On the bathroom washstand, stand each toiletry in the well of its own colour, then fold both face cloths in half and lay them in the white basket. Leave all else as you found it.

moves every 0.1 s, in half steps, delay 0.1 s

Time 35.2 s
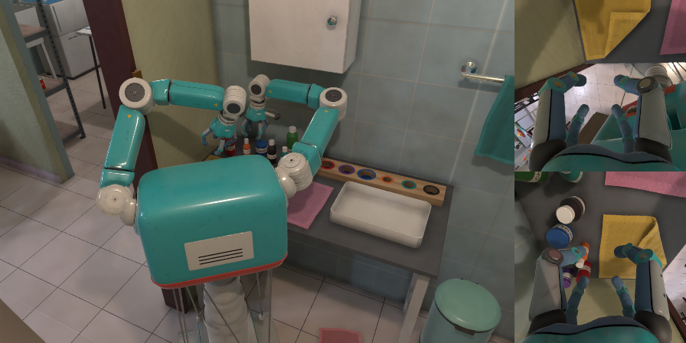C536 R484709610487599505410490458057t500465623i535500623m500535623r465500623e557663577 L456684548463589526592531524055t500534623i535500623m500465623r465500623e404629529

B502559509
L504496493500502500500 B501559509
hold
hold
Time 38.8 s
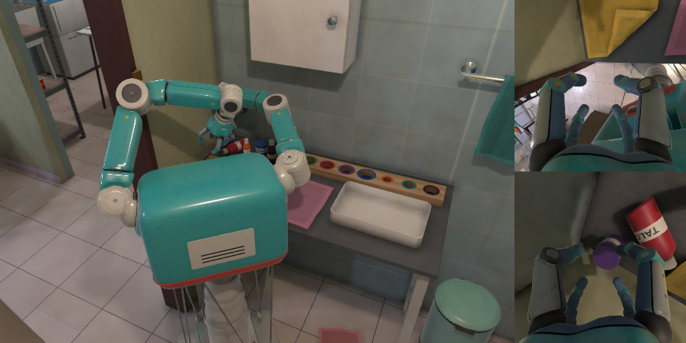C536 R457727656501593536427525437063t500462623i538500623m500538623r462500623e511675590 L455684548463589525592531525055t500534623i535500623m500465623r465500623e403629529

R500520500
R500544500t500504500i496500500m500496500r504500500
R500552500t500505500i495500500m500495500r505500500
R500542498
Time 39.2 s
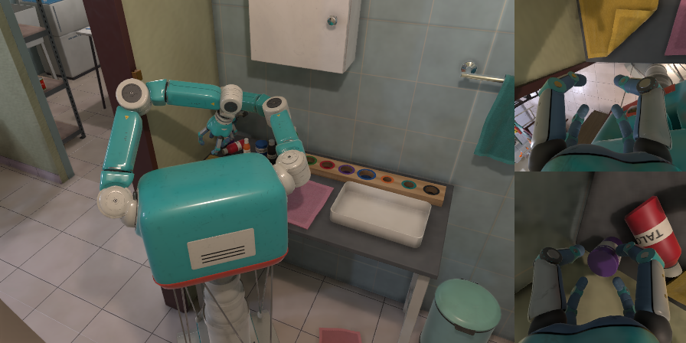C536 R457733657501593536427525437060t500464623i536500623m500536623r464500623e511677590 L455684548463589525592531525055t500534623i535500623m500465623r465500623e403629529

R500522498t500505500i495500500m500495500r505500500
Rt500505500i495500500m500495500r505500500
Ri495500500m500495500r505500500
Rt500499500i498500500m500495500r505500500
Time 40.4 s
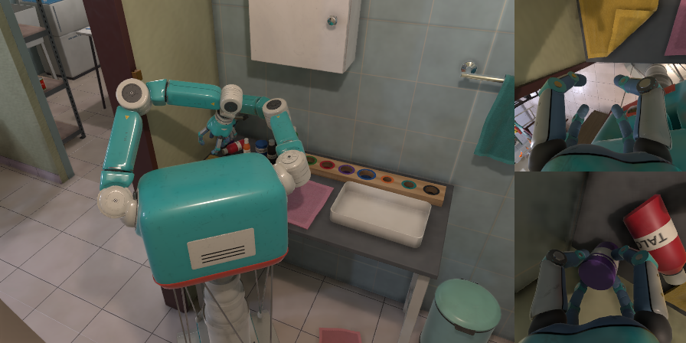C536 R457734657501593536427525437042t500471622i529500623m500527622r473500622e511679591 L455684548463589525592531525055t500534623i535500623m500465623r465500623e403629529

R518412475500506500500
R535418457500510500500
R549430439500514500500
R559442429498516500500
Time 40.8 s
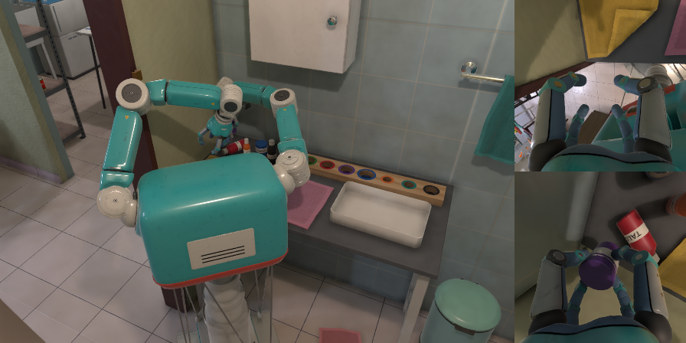C536 R463718650503593536423525441042t500471622i529500623m500527622r473500622e518669590 L455684548463589525592531525055t500534623i535500623m500465623r465500623e403629529

R562448426498518500500
R564456424498518500500e578458475
R570464426498518500500e578464471
R580474430498518500500e581474467
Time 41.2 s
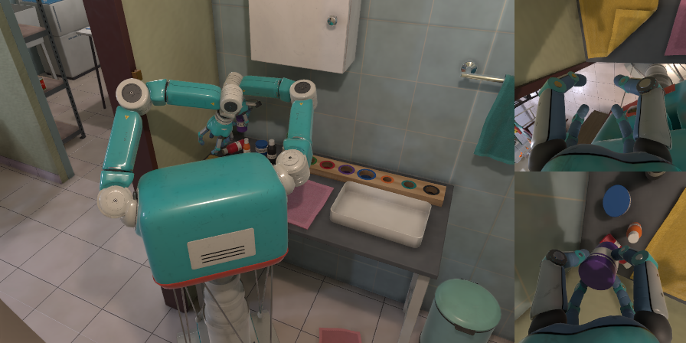C536 R476708634508593535417525451042t500471622i529500623m500527622r473500622e535660585 L455684548463589525592531525055t500534623i535500623m500465623r465500623e403629529

R583482435498516500500
R586488438498516500500
R588494440498516500500
R591500445498516500500
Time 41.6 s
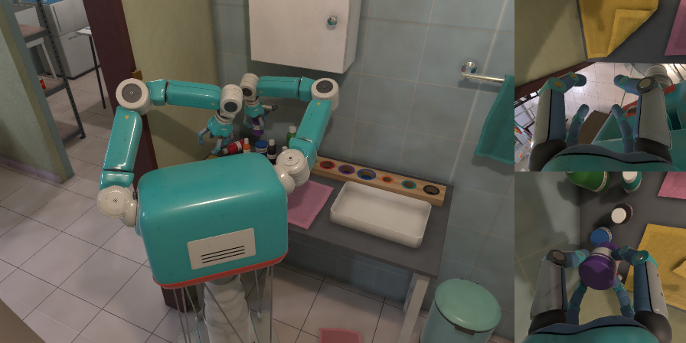C536 R495705620512594533411525462042t500471622i529500623m500527622r473500622e553656578 L455684548463589525592531525055t500534623i535500623m500465623r465500623e403629529

R592504447498516500500i474501488r524501489
R594508450500514500500i474501488r524501489
R594510450500514500500i474501488r524501489
R595512452498514500500i474501488m499476489r524501489
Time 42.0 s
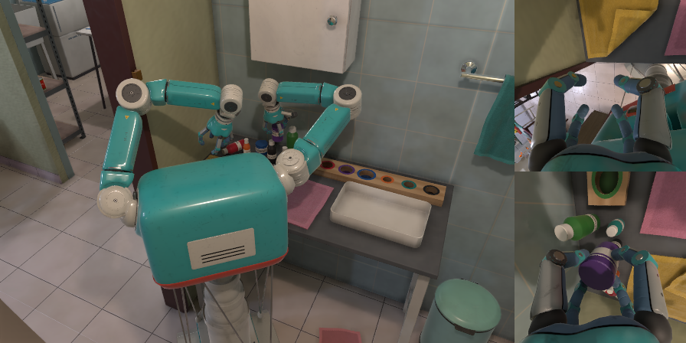C536 R515707609516594531407525472042t500471622i529500623m500527622r473500622e571657566 L455684548463589525592531525055t500534623i535500623m500465623r465500623e403629529

R595514454498516500500i474502488m499476489r524502489
R596514456500516500500i474502488r524502489
R598514459500516500500t500518493i474502488r524502489
R597514461498516500500i474502488r524502489
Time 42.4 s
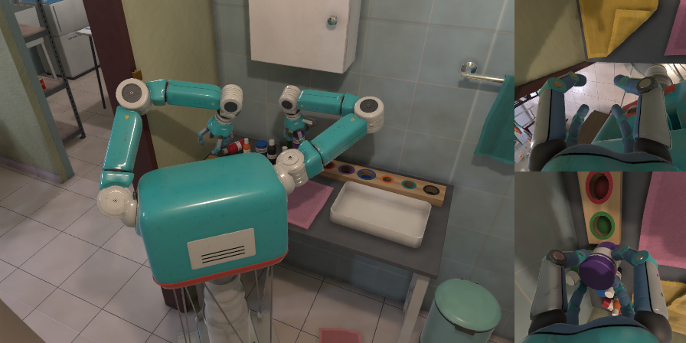C536 R536711600519594529405525483042t500471622i529500623m500527622r473500622e586661549 L455684548463589525592531525055t500534623i535500623m500465623r465500623e403629529

R599516463498516500500i474502488r524502489
R600516465500518500500i474502488m499476488r524502489
R601516470500520500500i474502488m499476489r524502490e524522413
R602518476498520498500i474502488m499476489r524502490e517522424
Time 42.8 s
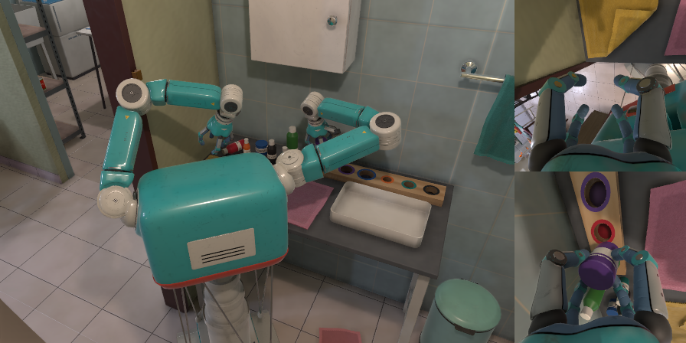C536 R557715592522594526403524495042t500471622i529500623m500527622r473500622e594664528 L455684548463589525592531525055t500534623i535500623m500465623r465500623e403629529

R601520482498520498500i474502488m499476489r524502490e511516435
R594524485500520500500i474502488m499476489r524502489e505510444
R579528485500518500500i474502488m499476489r524502489e502506457
R547534490i474502488m499476489r524502489e501504478
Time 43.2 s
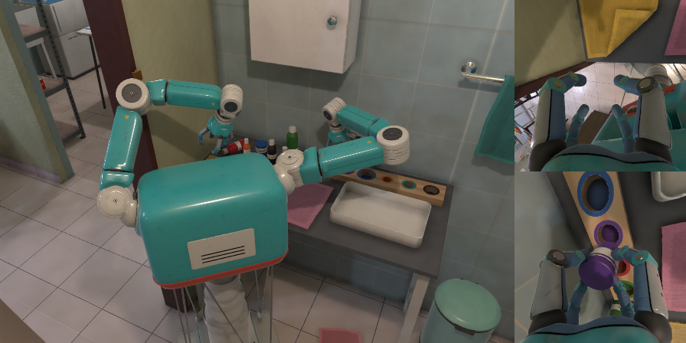C536 R578721588525594522403524509042t500471622i529500623m500527622r473500622e597668513 L455684548463589525592531525055t500534623i535500623m500465623r465500623e403629529

R515536497i474503488m499476489r524503489
R500522500i474503488m499476489r524503489
R498506498i474503488m499476489r524503489
Ri474503488m499476489r524503489
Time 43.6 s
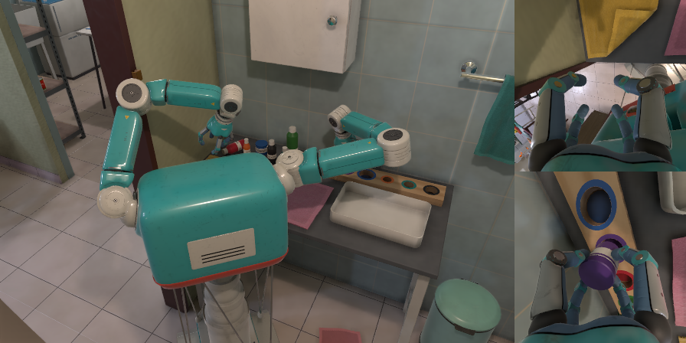C536 R581727588526594521404524512042t500471622i529500623m500527622r473500622e597668511 L455684548463589525592531525055t500534623i535500623m500465623r465500623e403629529

Ri474503488m499476489r524503489
Ri474503488m499476489r524503489
Ri474503488m499476489r524503489
R500498500i474503488m499476489r523503489
R500498502i474503488m499476489r523503489
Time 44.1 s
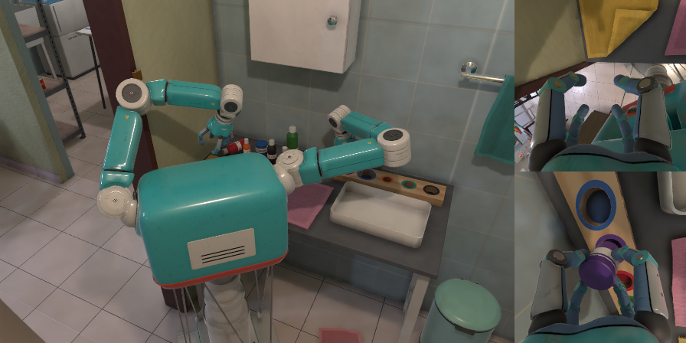C536 R581727587526594521404524511042t500471622i529500623m500527622r473500622e597668511 L455684548463589525592531525055t500534623i535500623m500465623r465500623e403629529

Ri474503488m499476489r523503489
R498496500500502500500i474503488m499476489r523503490
Ri474503488m499476489r523503490
Ri474503488m499476489r523504490
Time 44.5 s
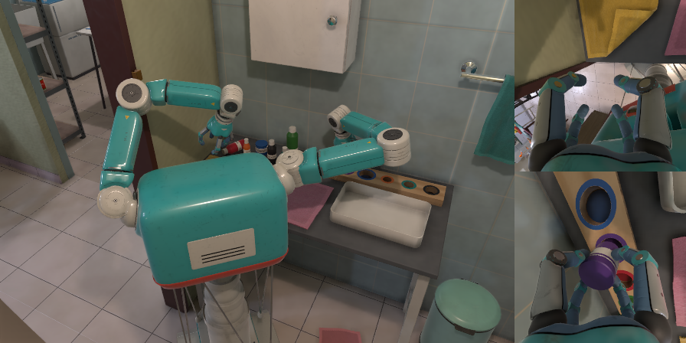C536 R581727588526594520404524512042t500471622i529500623m500527622r473500622e597668511 L455684548463589525592531525055t500534623i535500623m500465623r465500623e403629529

R500502500i474504488m499476489r523504490
R500512500497500503500i474504488m499476489r523504490
R500518500i474504488m499476489r523504490
R500518500498500502500i474504488m499476489r523504490
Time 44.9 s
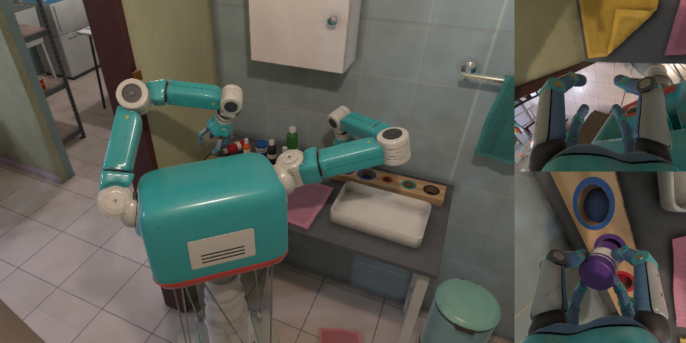C536 R581729588525595519403523512042t500471622i529500623m500527622r473500622e597668512 L455684548463589525592531525055t500534623i535500623m500465623r465500623e403629529

R500516500i474504488m499476489r523504490
R500520500i474504488m499476489r523504490
R500524498i474504488m498476489r523504490
R498524498i474504488m498475489r523504490
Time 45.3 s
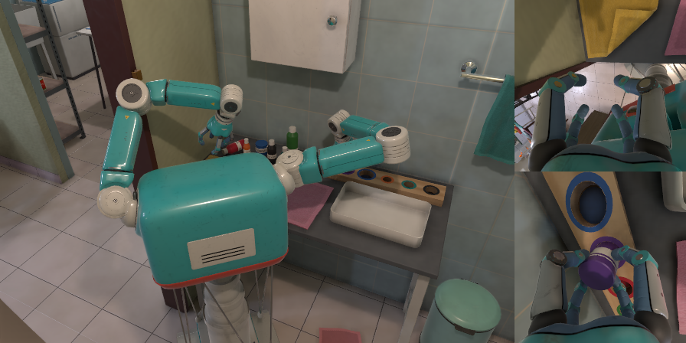C536 R581734588525595519403523512042t500471622i529500623m500527622r473500622e597667513 L455684548463589525592531525055t500534623i535500623m500465623r465500623e403629529

R498516498i474504488m498475489r523504490
R500506498i474504488m498475489r523504490
Ri474504488m498475489r523504490
Ri474504488m498475489r523504490
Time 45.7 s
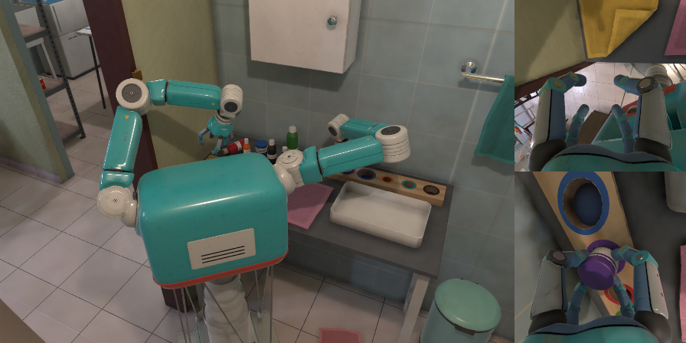C536 R581737588525595519403523512042t500471622i529500623m500527622r473500622e597667514 L455684548463589525592531525055t500534623i535500623m500465623r465500623e403629529

Ri474504488m498475488r524504489
Rt500509497i486502495m499487495r512502496
Rt500501500i499500500m500499500r501500500
Rt500499500i501500500m500501500r499500500
R500498500t500498500i503500500m500503500r498500500
Rt500497500i503500500m500503500r497500500
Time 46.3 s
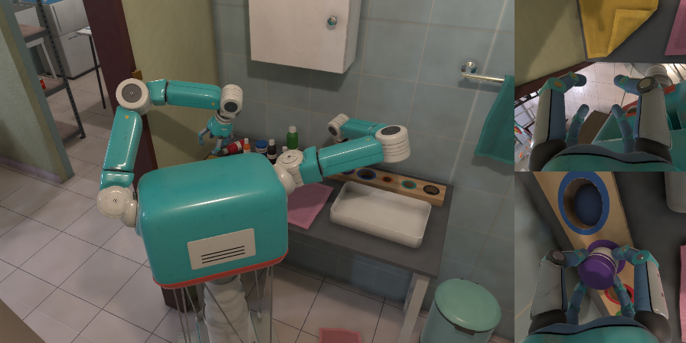C536 R581737588525595519403523512046t500469623i531500623m500529623r471500623e597667514 L455684548463589525592531525055t500534623i535500623m500465623r465500623e403629529

R500498500t500493500i507500500m500509500r491500500
Rt500493500i506500500
Rt500496500
hold
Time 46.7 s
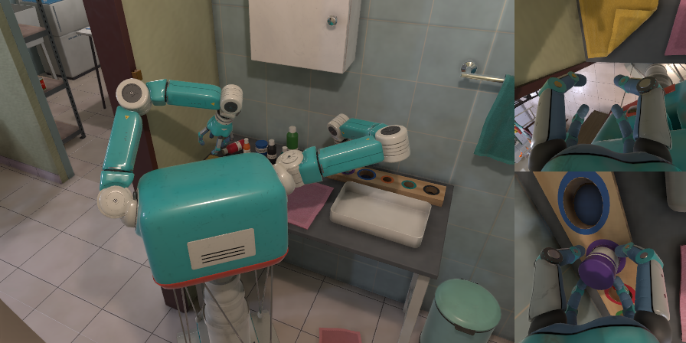C536 R581737588525595519403523512060t500462623i537500623m500536623r464500623e597667514 L455684548463589525592531525055t500534623i535500623m500465623r465500623e403629529

hold
hold
hold
hold
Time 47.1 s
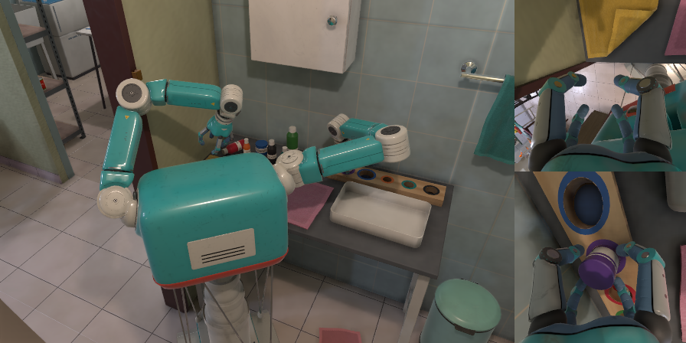C536 R581737588525595519403523512062t500462623i538500623m500538623r462500623e597667514 L455684548463589525592531525055t500534623i535500623m500465623r465500623e403629529

R500496500
R493486503
R480466506498500502500
R456458513t500504500i495500500m500495500r505500500
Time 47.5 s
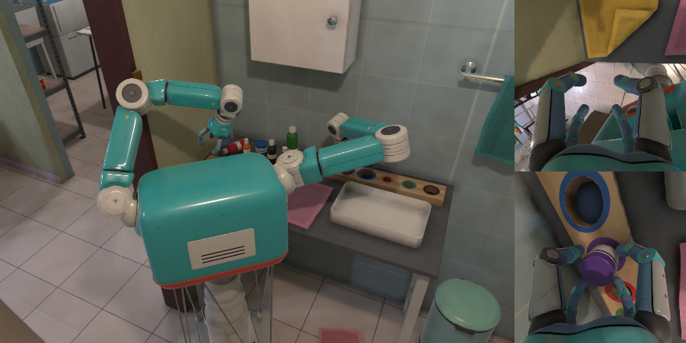C536 R579734589524595518403522512062t500462623i538500623m500538623r462500623e597667515 L455684548463589525592531525055t500534623i535500623m500465623r465500623e403629529

R427460524496498501500
R407466532494498501500t500499500
R398470534491498502500i495500500m500495500r505500500
R398470534491500502500i495500500m500496500r505500500
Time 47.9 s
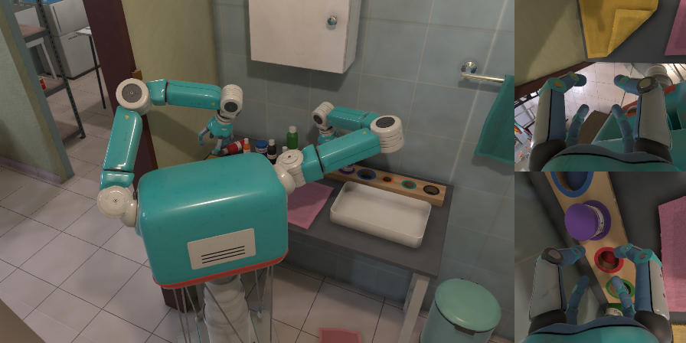C536 R564727594524596515403523510057t500463623i534500623m500533623r467500623e595666526 L455684548463589525592531525055t500534623i535500623m500465623r465500623e403629529

R398470532493500503500t500506499i494500499m500495499r505500499
R398474532493498503500t500503500i498500500m500498500r502500500
R398476534491498502500t500504500e442480593
R398476534491498502500t500504501
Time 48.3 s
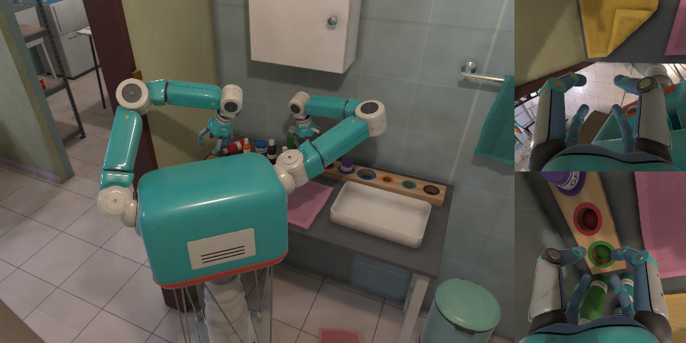C536 R542722601522597509403522508050t500465623i529500623m500529623r471500623e587663548 L455684548463589525592531525055t500534623i535500623m500465623r465500623e403629529

R398478534489498502500
R398482532487498503500t500504500
R398486534487498503500t500506498i490500497m500490497r510500497
R397490536487498503500t500502500i499500500m500499500r500500501
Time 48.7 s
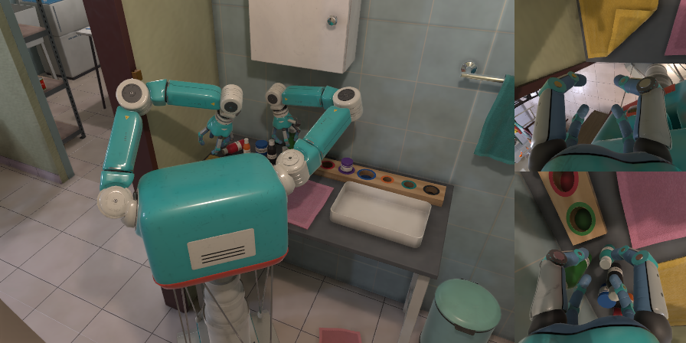C536 R520718608521598501402521504046t500470623i529500623m500529623r471500623e571659567 L455684548463589525592531525055t500534623i535500623m500465623r465500623e403629529

R399494536487498501500i501500501m500501501r499500501
R400498541487498501500
R403504546487498503500t500499500i503500501e392508549
R405510548487498503500m500501500r499500500e390518543
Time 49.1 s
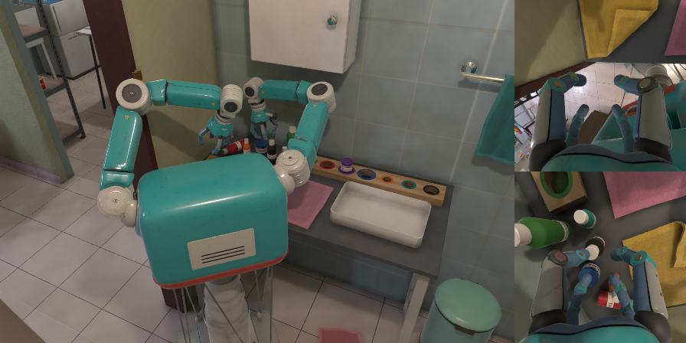C536 R498717617520598491402520501044t500471623i528500623m500528623r472500623e551660581 L455684548463589525592531525055t500534623i535500623m500465623r465500623e403629529

R409512549489498502500e385526535
R423518540491498502500
R446516531494500501500
R469512518498500502500
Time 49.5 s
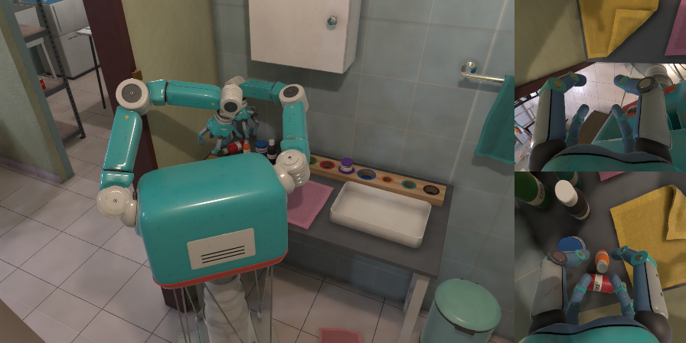C536 R479721627519596482402519498045t500471623i529500623m500529623r471500623e523667589 L455684548463589525592531525055t500534623i535500623m500465623r465500623e403629529

hold
hold
R502496498500500500500
hold
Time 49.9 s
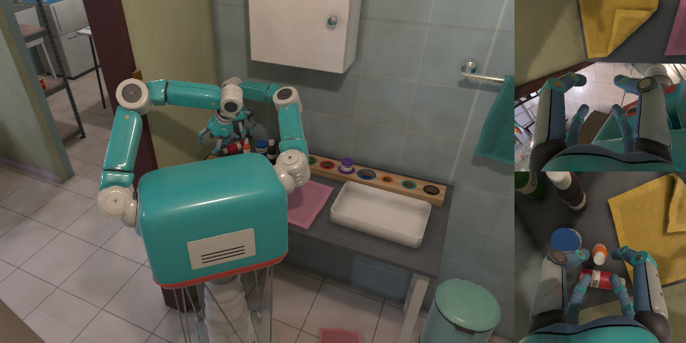C536 R477722628518597482402518497045t500471623i529500623m500529623r471500623e521668589 L455684548463589525592531525055t500534623i535500623m500465623r465500623e403629529

hold
R506518493
R509538490
R508554492
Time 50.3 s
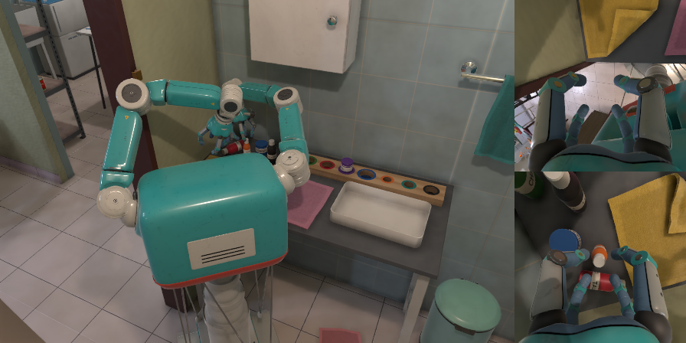C536 R478725627519597482402518497045t500471623i529500623m500529623r471500623e522668589 L455684548463589525592531525055t500534623i535500623m500465623r465500623e403629529

R503558495t500504500i495500500m500496500r505500500
R501552496t500505500i494500500m500495500r506500500
R500540498m500495500
R500520498t500505500i494500500m500495500r506500500
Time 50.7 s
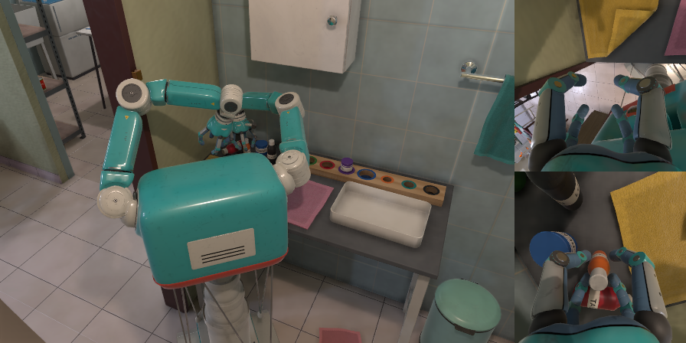C536 R478737626519597482402518497038t500474623i525500624m500526623r475500623e524674590 L455684548463589525592531525055t500534623i535500623m500465623r465500623e403629529

R500504498t500505500i494500500m500495500r506500500
Rt500505500i494500500m500495500r506500500
Rt500499500i494500499m500495500r501500499
Rt500499500i499500499m500495500
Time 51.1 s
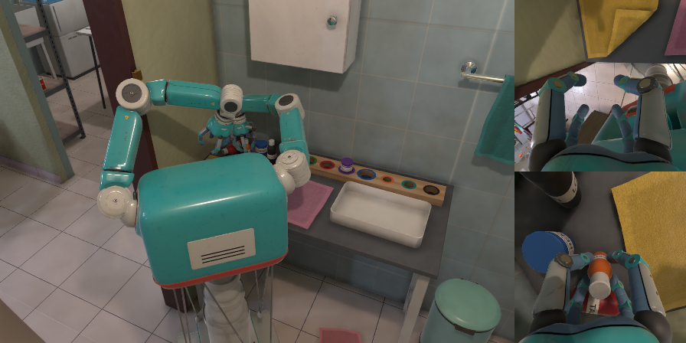C536 R478738626519597482402518497029t500478624i521500624m500521623r479500624e523675591 L455684548463589525592531525055t500534623i535500623m500465623r465500623e403629529

Rt500505498i492500497m500494498r509500497
Rt500513495i483500492m500485493r518500492
Rt500515493i479500489m500482489r522500489
R500494498t500514494i479500489m500481490
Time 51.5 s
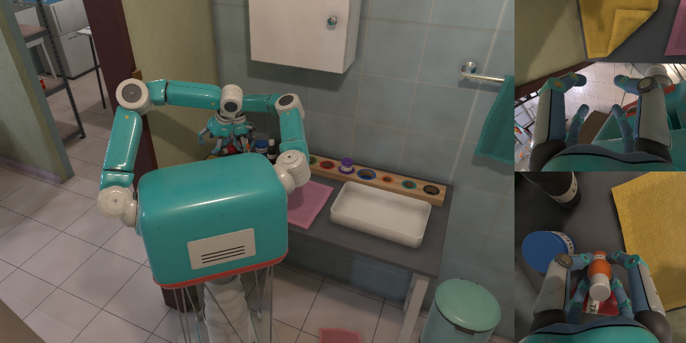C536 R478738626519597482402518497026t500479623i519500623m500519623r480500623e523675591 L455684548463589525592531525055t500534623i535500623m500465623r465500623e403629529

R500472500i479500489m500481490r521500489
R503446497t500514494m500481490r522500489
R517432479i479500489
R536432459500502500500t500515493i477500488m500479489r524500488
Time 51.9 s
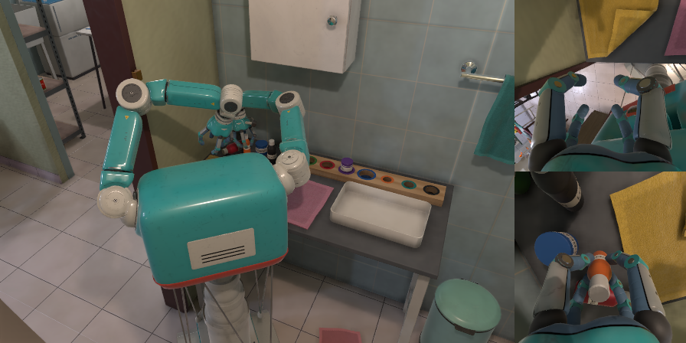C536 R480730625519597482402518497025t500480623i519500623m500518623r481500623e526670590 L455684548463589525592531525055t500534623i535500623m500465623r465500623e403629529

R555448439t500517492i475500486m500477487r526500486
R566466425500504500500t500518490i474501484m500476485r527501484
R574478420t500518491
R576484421500504502500i474501485r527501484
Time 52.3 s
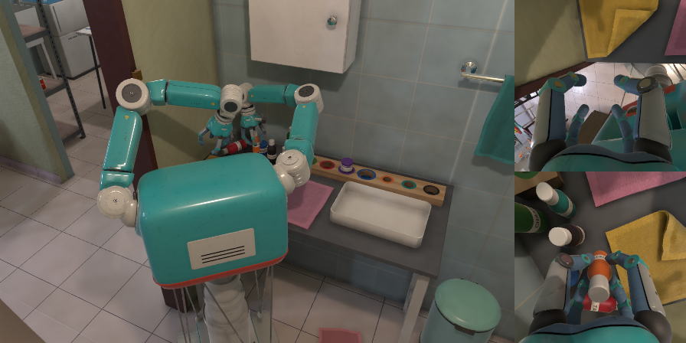C536 R493722610518597482402519500025t500480623i518500623m500518622r481500623e546663584 L455684548463589525592531525055t500534623i535500623m500465623r465500623e402629529

R577486421498504502500i474501485m500476486r527501484
R579488424498504500500
R584488429498504500500
R588490436500504500500
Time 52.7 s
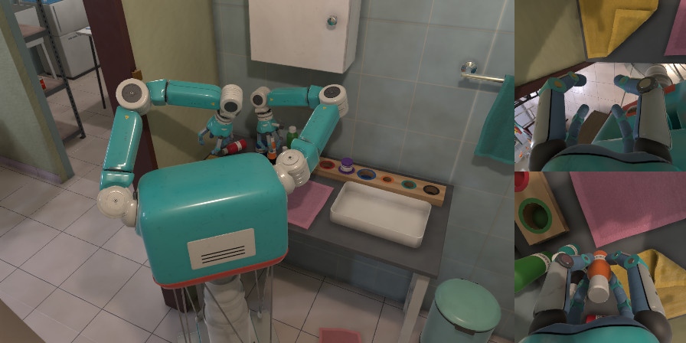C536 R508721596517597481402518502025t500480623i518500623m500518622r481500623e561661575 L455684548463589525592531525055t500534623i535500623m500465623r465500623e402629529

R593490443500504500500
R596492448500504500500
R600494457498506500500i474501485r527501484
R603494464498506500500i474501485r527501484
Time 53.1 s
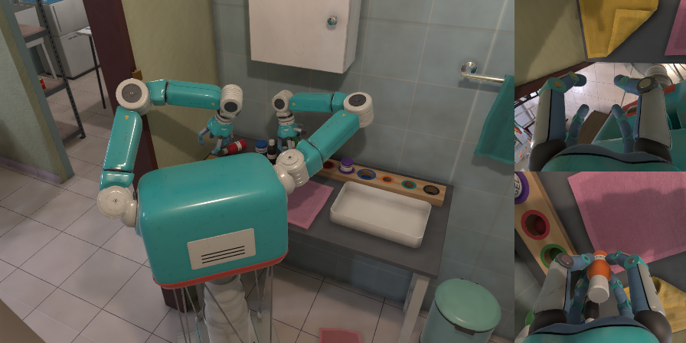C536 R528720584516597481402517506025t500480623i518500623m500518622r481500623e579661559 L455684548463589525592531525055t500534623i535500623m500465623r465500623e402629529

R605494471500504500500i474501485r527501483
R607496473500504500500i474502485r527501483
R608498475500504500500i474502485r527502483
R609498480500504498500i474502486r527502484
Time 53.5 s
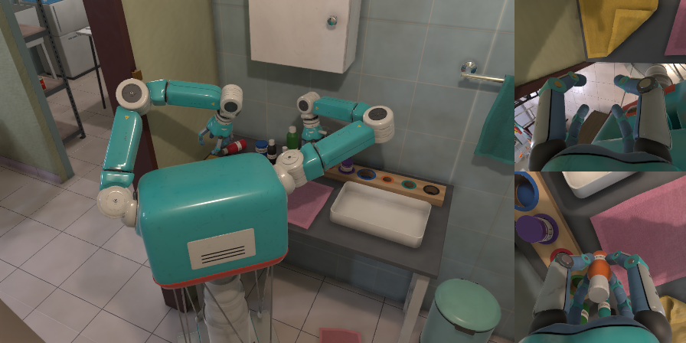C536 R551719578514597480402517509025t500480623i518500623m500518622r481500623e591664538 L455684548463589525592531525055t500534623i535500623m500465623r465500623e402629529

R609498482500504498500i474502486r527502484e522518421
R609500482500504498500i474502485r527502484
R608500484500504500500i474502485r527502484
R608500484500504500500i474502485m501477487r527502484
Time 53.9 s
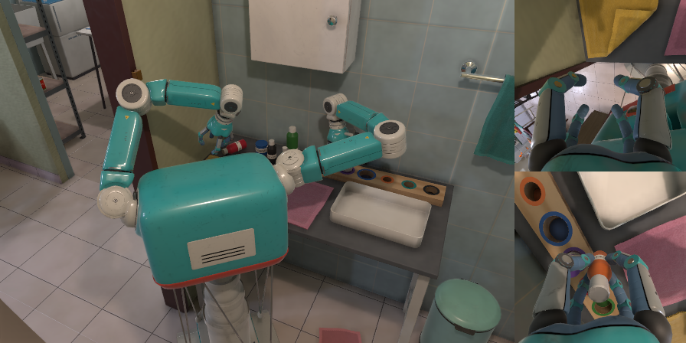C536 R575720574514597480402517512025t500480623i519500623m500518622r481500623e596667521 L455684548463589525592531525055t500534623i535500623m500465623r465500623e402629529

R608502486500504498500i474502485m501477487r527502484
R609502488500504498500i474502485m501477487r527502484e501506469
R609504490500504498500i474502485m501477487r527502484e501506480
R607504490i474502485m501477487r527502484e501504488
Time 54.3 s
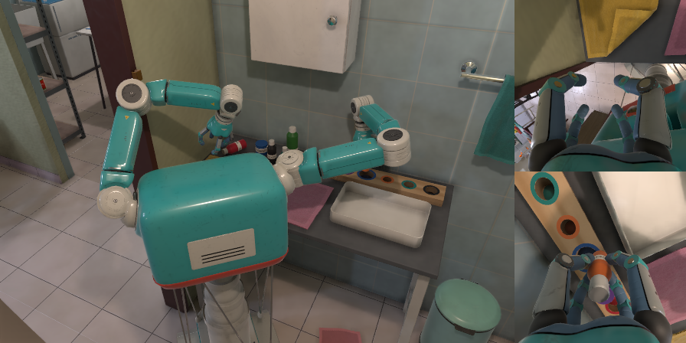C536 R601721571513597480403516516025t500480623i519500623m500518623r481500623e597668510 L455684548463589525592531525055t500534623i535500623m500465623r465500623e402629529

R599506488498502498500i474502485m501477487r527502484
R584510491500502500500i474503485m501477487r527502484
R553524494500502500500i474503485m501477487r527503484
R523532497i474503485m501477487r527503484
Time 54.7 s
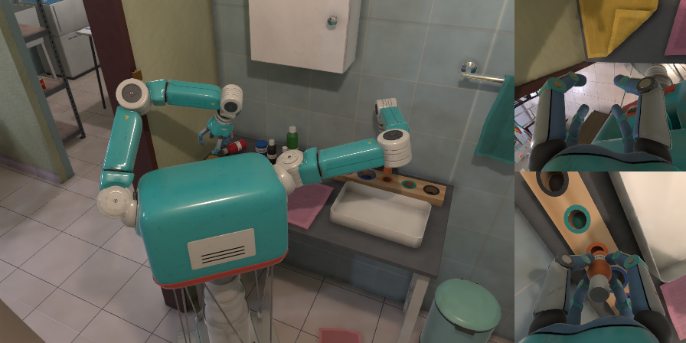C536 R618724570512597479403516518025t500480623i519500623m500518623r481500623e597668510 L455684548463589525592531525055t500534623i535500623m500465623r465500623e403629529

R506520499i474503485m501477487r527503484
Ri474503485m501477487r527503483
R498498498i474503485m501477487r527503483
Ri474503485m501477487r528503483
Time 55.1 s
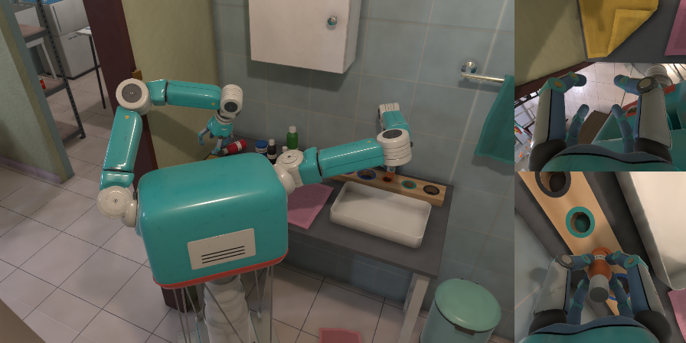C536 R619728569512597479403516518025t500480623i519500623m500518623r481500623e597668511 L455684548463589525592531525055t500534623i535500623m500465623r465500623e403629529

R498498500i474503484m501477487r527503483
R494506501504500501500i474503484m501477487r527503483
R491514502506500501500i474503484m501477487r528503483
R492516500t500518490i474503485m501477487r528503483
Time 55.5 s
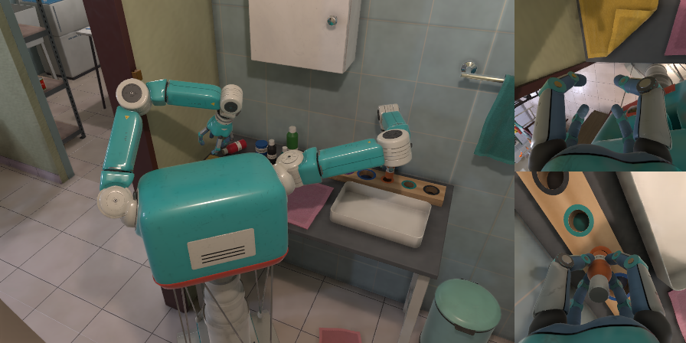C536 R618729570512597481403516518025t500480623i518500623m500518623r481500623e597668510 L455684548463589525592531525055t500534623i535500623m500465623r465500623e403629529

R494516499503500503500i474503485m501477487r528503483e502508498
R498520500i474504485m501477487r528503483e502508498
R500522500i474504485m501477487r528503483e502504502
R500524500t500518491i474504485m501477487r528504483e501502506
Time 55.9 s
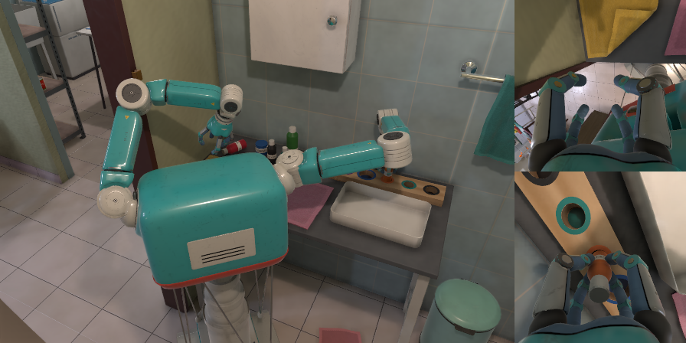C536 R617734570511598482403514519025t500480623i518500623m500518623r481500623e597669509 L455684548463589525592531525055t500534623i535500623m500465623r465500623e403629529

R500522498i474504485m501477487r528504483
R500512498i474504485m501477487r528504483
Ri474504485m501477487r528504483
Ri474504485m501477487r528504483
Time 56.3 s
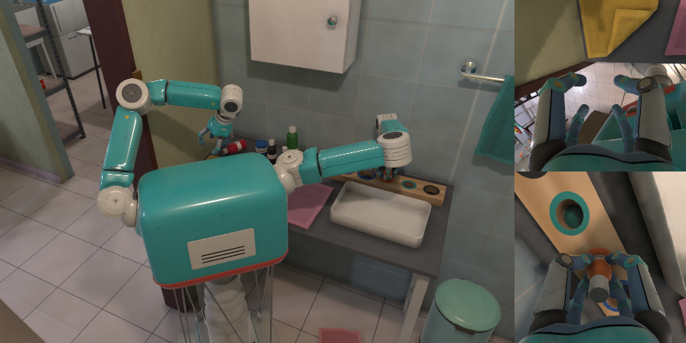C536 R617738570511598483403514519025t500480623i518500623m500518623r481500623e597669510 L455684548463589525592531525055t500534623i535500623m500465623r465500623e403629529

R500498498i474504485m501477487r528504483
Rt500513493i480502489m501482491r522502488
Rt500505498i493501497m500494498r508501497
Rt500499500i501500500m500501500r499500500
Rt500498500i502500500m500502500r498500500
R500498500t500497500i503500500m500503500r497500500
Rt500496500i503500500m500504500r497500500
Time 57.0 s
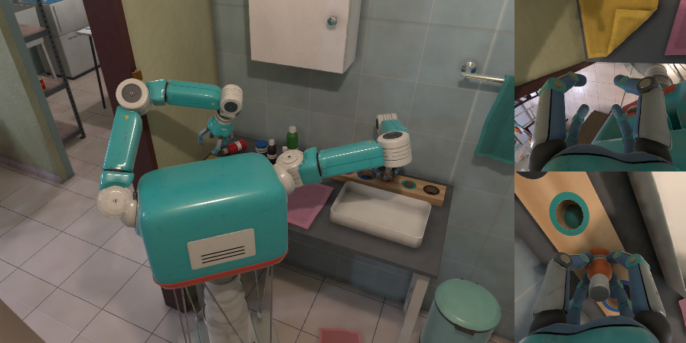C536 R617738570511598483403514519030t500477623i522500623m500521623r478500623e597669510 L455684548463589525592531525055t500534623i535500623m500465623r465500623e403629529

Rt500493500i509500500m500508500r492500500
Rt500495500i507500500
Rr495500500
hold
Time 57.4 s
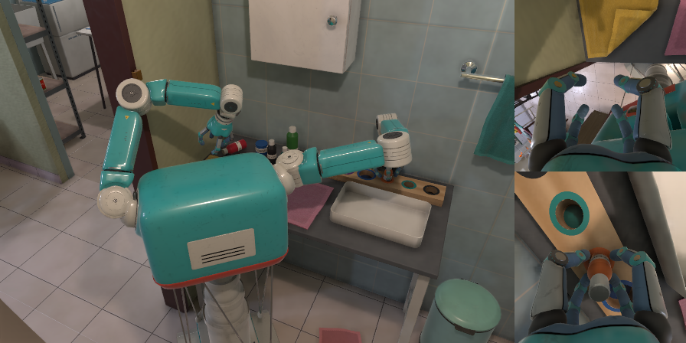C536 R617738570511598482403514519043t500471623i528500623m500527623r472500623e597669510 L455684548463589525592531525055t500534623i535500623m500465623r465500623e403629529

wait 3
R500496500
R500492500
R500468500
R496442499t500496500i504500500m500504500r496500500
